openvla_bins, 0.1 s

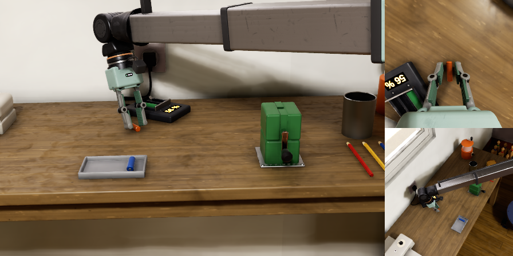R -137 -17 1251, 22 97 8, -81 23 -53, 26. Base. Camera 462, -2 -93 -37

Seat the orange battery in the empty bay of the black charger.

128 128 128 128 128 128 69 128 128 128
